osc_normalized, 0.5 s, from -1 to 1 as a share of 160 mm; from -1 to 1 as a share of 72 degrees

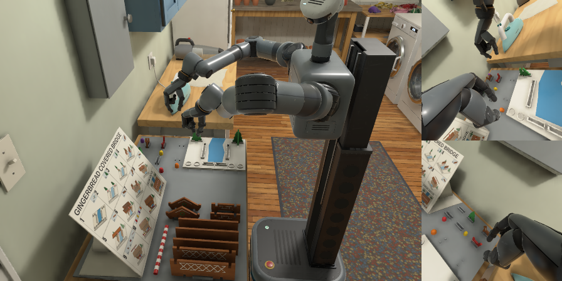R 627 -155 970, -7 14 -99, 96 28 -3, 9, tips 17 28 123, 25 64 125, 6 44 75, -13 40 67. L 509 38 974, 3 4 -100, -80 60 0, 7, tips 17 -30 123, 25 -63 125, 6 -44 75, -13 -40 67. Base. Camera 347 1065 1638, 8 -82 -56, -100 -9 -1

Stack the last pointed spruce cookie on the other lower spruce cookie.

[0.344, 0.373, -0.174, 0.037, 0.033, -0.247, 0.81, 0.000, 0.000, 0.000, 0.000, 0.000, 0.000, 0.000, 0.000, 0.000, 0.000, 0.000, 0.000, 0.095, 0.502, 0.131, -0.016, 0.021, -0.261, 0.84, 0.000, 0.000, 0.000, 0.000, 0.000, 0.000, 0.000, 0.000, 0.000, 0.000, 0.000, 0.000, 0.000, 0.000, 0.000]
